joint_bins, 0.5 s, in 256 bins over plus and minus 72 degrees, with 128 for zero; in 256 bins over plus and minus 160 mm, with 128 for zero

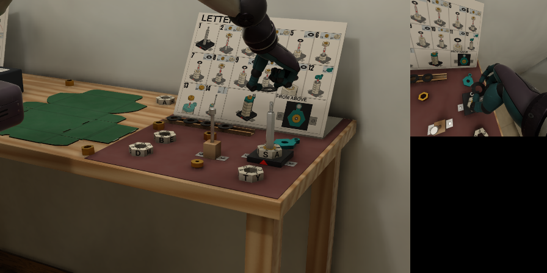R joints 83 52 31 75 14 32 -35, 438 -507 152, 19 24 -95, 79 -61 0, 20, tips 17 22 107, 17 69 108, 6 45 64, -10 42 57, -21 41 52. Torso joints 745. Base. Camera -751 -866 465, 87 37 -32, 39 -92 1

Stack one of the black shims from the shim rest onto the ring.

130 131 129 128 128 128 124 13 128 128 128 128 128 128 128 128 128 128 128 128 128 128 128 128 128 128 128
